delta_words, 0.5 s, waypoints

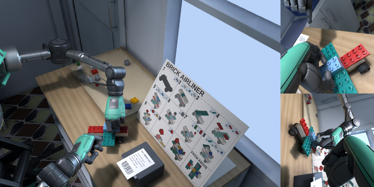R -137 756 513, 62 71 34, -13 -34 93, 0, tips 21 44 80, 17 47 124, 6 44 75, -10 40 66, -22 39 60. L -112 817 661, 0 100 -3, 3 3 100, 8, tips 18 -31 105, 18 -63 106, 6 -45 63, -11 -43 56, -22 -42 51. Base. Camera 1717, 0 69 72, 100 0 0

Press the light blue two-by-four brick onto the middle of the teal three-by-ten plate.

R right 3 down 1 tipaway 0t500501500i500500500m500500500r500500500l500500500 L down 1 tipaway 1 tipleft 1 close 8t501491498i502511496m500500501r500500500l501500500 B500500499
